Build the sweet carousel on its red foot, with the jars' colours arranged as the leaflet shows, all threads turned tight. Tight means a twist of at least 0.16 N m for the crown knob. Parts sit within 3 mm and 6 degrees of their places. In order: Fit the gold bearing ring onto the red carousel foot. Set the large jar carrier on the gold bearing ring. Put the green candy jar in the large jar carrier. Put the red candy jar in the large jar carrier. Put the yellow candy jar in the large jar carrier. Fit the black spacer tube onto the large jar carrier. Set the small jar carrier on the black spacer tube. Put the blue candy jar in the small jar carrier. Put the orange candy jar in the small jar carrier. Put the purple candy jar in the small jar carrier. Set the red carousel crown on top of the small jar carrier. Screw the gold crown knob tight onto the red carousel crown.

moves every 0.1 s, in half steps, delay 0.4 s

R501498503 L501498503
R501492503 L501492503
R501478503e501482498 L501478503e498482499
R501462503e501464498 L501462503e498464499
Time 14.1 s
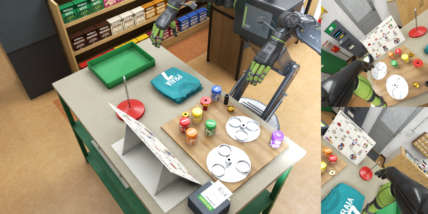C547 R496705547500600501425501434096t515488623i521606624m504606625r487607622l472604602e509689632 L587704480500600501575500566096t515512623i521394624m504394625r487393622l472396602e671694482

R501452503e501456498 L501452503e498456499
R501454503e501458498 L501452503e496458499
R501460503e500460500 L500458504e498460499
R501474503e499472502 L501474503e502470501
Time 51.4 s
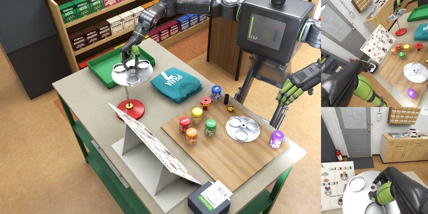C547 R451714514508584446401500484010t515530624i515566625m506545562r490543556l478542551e500695613 L605691433500600501598499521096t515512623i521394624m504394625r487393622l472396602e689686450

R440502554499518502500
R465510536499512502500
R488516515
R499510504
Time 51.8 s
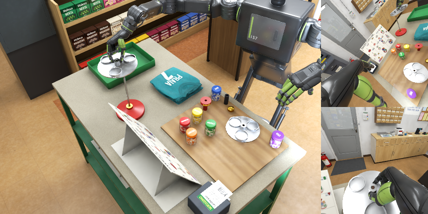C547 R434714528501584446400501500010t515530624i515566625m506545562r490543556l478542551e501695616 L605691433500600501598499521096t515512623i521394624m504394625r487393622l472396602e689686450

hold
R504494500
hold
hold
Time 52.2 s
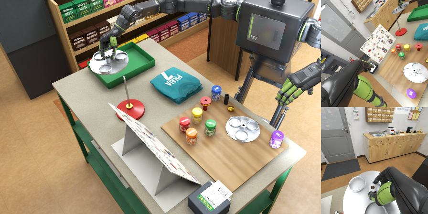C547 R426717534497584446400500507010t515530624i515566625m506545562r490543556l478542551e501695617 L605691434500600501598499521096t515512623i521394624m504394625r487393622l472396602e689686450

hold
R506494500
R507494498
hold
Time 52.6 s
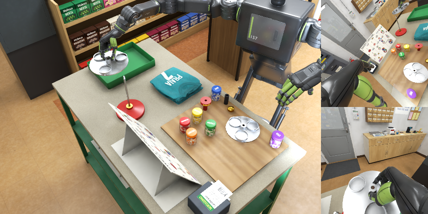C547 R426718534496584446400500507010t515530624i515566625m506545562r490543556l478542551e501696617 L605691433500600501598499521096t515512623i521394624m504394625r487393622l472396602e689686450

R504496500
hold
hold
R511494494
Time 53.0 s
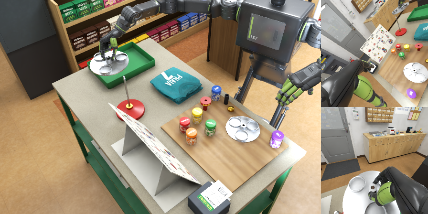C547 R426718534496584446400500507010t515530624i515566625m506545562r490543556l478542551e501696617 L605691433500600501598499521096t515512623i521394624m504394625r487393622l472396602e689686450

R519494484
R532494467500496500500
R544496453502494501500
R550496444501494503500
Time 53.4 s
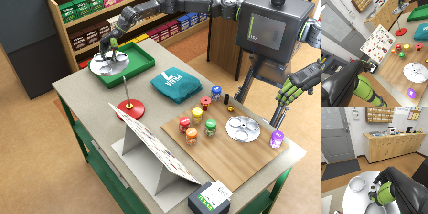C547 R427718534496584446400500507010t515530624i515566625m506545562r490543556l478542551e501696617 L605691433500600501598499521096t515512623i521394624m504394625r487393622l472396602e689686450

R552496443501494503500
R551496445500494500500
R545494451500494500500
R533496466
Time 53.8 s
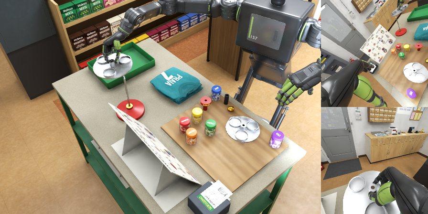C547 R434718525498584446400500504010t515530624i515566625m506545562r490543556l478542551e500696614 L605691433500600501598499521096t515512623i521394624m504394625r487393622l472396602e689686450

R523496479
R512496492500498500500
R504494500
hold
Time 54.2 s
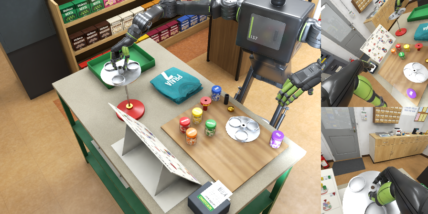C547 R444718514499584446400499500010t515530624i515566625m506545562r490543556l478542551e499697608 L605691433500600501598499521096t515512623i521394624m504394625r487393622l472396602e689686450

hold
hold
hold
R504498501
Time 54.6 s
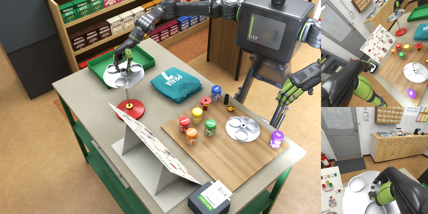C547 R446718512500584447400499499010t515530624i515566625m506545562r490543556l478542551e499697608 L605691433500600501598499521096t515512623i521394624m504394625r487393622l472396602e690686450

R502502501
R501504503
R501504503
R504504501
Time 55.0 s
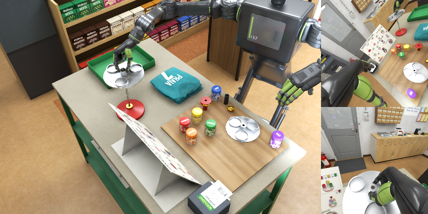C547 R446718512500584446400499499010t515530624i515566625m506545562r490543556l478542551e499698608 L605691433500600501598499521096t515512623i521394624m504394625r487393622l472396602e690686450

R504504501
R504504501
R503504503
R501502503
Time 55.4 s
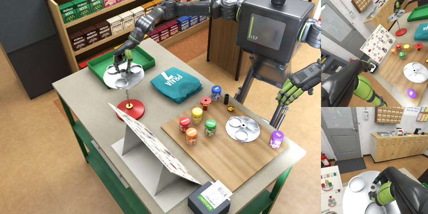C547 R445720512500584447400499499010t515530624i515566625m506545562r490543556l478542551e499698608 L605691433500600501598499521096t515512623i521394624m504394625r487393622l472396602e689686450

R502498501
hold
hold
hold
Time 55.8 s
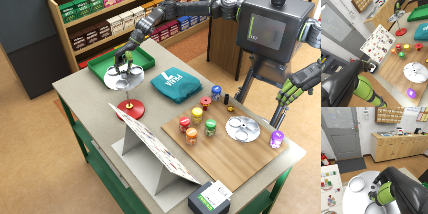C547 R446722512500585447400499499010t515530624i515566625m506545562r490543556l478542551e499699608 L605691433500600501598499521096t515512623i521394624m504394625r487393622l472396602e689686450

R504504501
R503514503
R501524503
R502532501
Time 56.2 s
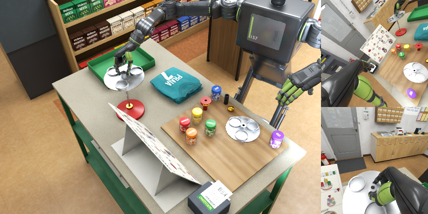C547 R445722512500585447400499499010t515530624i515566625m506545562r490543556l478542551e499699608 L605691433500600501598499521096t515512623i521394624m504394625r487393622l472396602e689686450

R502548501
R502564501
R504572501e502516501
R504572501e502514501
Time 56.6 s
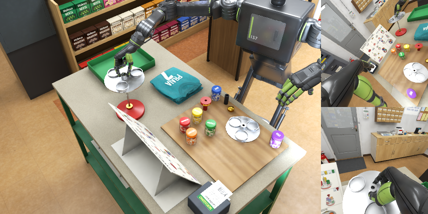C547 R445727512500584447400499499010t515530624i515566625m506545562r490543556l478542551e499700609 L605691433500600501598499521096t515512623i521394624m504394625r487393622l472396602e689686450

R501574503
R502574501
R502572501
R502568501
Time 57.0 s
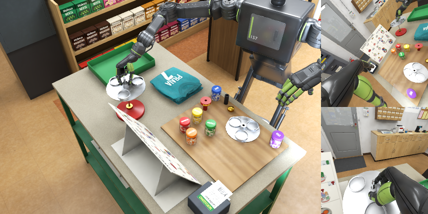C547 R446740512500585447400499499010t515530624i515566625m506545562r490543556l478542551e500703610 L605691433500600501598499521096t515512623i521394624m504394625r487393622l472396602e689686450

R502558501
R502544501
R504528501
R502518501t502516495i503486496
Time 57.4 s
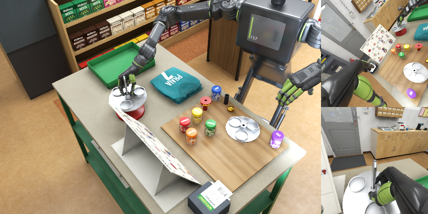C547 R445759512500584446400499498010t515530624i515566625m506545562r490543556l478542551e501709608 L605691433500600501598499521096t515512623i521394624m504394625r487393622l472396602e689686450

R502508501t501505499i501495499
R502502501t500499500i500501500
Rt500497500i499503500
Rt500495500i500505500
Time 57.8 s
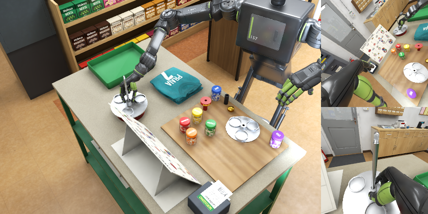C547 R446768512500584446400499498010t515530624i515566625m506545562r490543556l478542551e501712607 L605691433500600501598499521096t515512623i521394624m504394625r487393622l472396602e689686450

Rt500492500i500507500m500499505r500498504l500499504
Ri500504500m500499506l500499503
Rm500501507r500498507l501498506
Rm500500506r500500504l500500503
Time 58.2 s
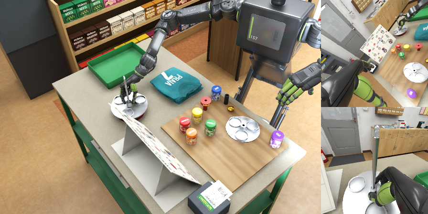C547 R446770512500584446400499499014t515528624i515568625m506545562r490543556l478542551e501713607 L605691433500600501598499521096t515512623i521394624m504394625r487393622l472396602e689686450

Rm500500505r500500504l500501503
R501498503m500499504l500500502
Rm500500502r500500502
R501498503r500500502
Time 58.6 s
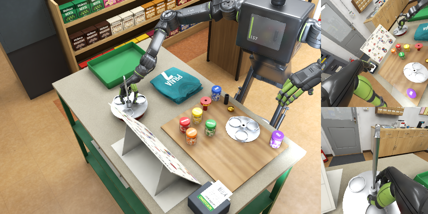C547 R445770512500584446400499499024t514520624i515573625m506544569r490541561l478540555e501713607 L605691433500600501598499521096t515512623i521394624m504394625r487393622l472396602e689686450

Rl501500501
Rr500499501l501500501
R501490503
R501478503l500499501
R502466518
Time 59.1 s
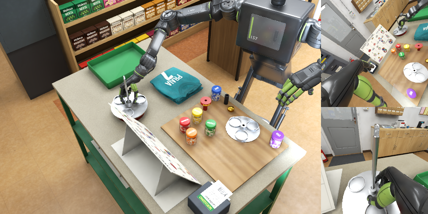C547 R445770512500584446400499499024t514520624i515573625m506544574r490541565l478540559e501713607 L605691433500600501598499521096t515512623i521394624m504394625r487393622l472396602e689686450

R502456546
R515456566502498501500t500488500i500512500
R539464571506494502500
R565476549509488504500l501500500
R583486507511484504500
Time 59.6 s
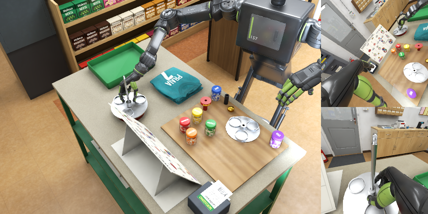C547 R445766513500584447400499499024t514520624i515573625m506544574r490540566l478539560e501711609 L605691433500600501598499521096t515512623i521394624m504394625r487393622l472396602e689686450

R593494470513482505500
R593496448516482504500t501500500
R590494439516482504500
R587494442513484505500
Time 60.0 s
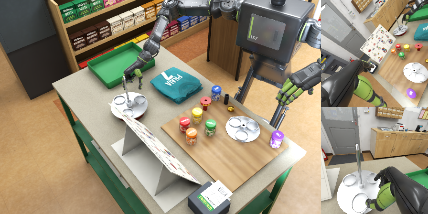C547 R455758527501587451400497493041t514509624i515585625m506544574r490540566l479539560e505703624 L605691434500600501598499521096t515512623i521394624m504394625r487393622l472396602e689686450

R591496443513484505500e486516443
R589494442514482503500
R589494442514482503500
R589496442513484505500
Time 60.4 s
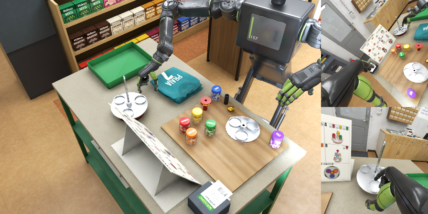C547 R475758516503592461402495479042t515508624i515585625m506544574r490540566l479539560e502707616 L605691433500600501598499521096t515512623i521394624m504394625r487393622l472396602e689686450

R589494442513484505500
R588496444514482503500
R589496442514482503500
R586496444513484505500
